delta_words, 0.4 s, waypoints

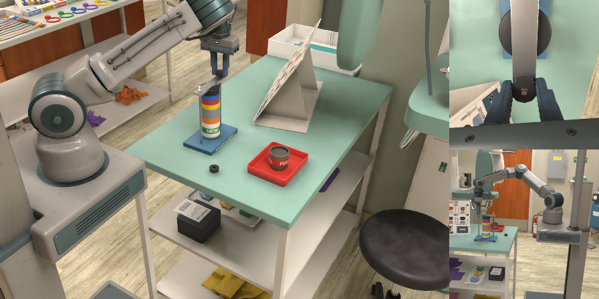R -12 597 1293, 1 100 0, -90 0 44, 27. Base. Camera 820, 0 57 82, 100 0 0

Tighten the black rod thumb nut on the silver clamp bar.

R right 0 cw 41 close 9 B500500500
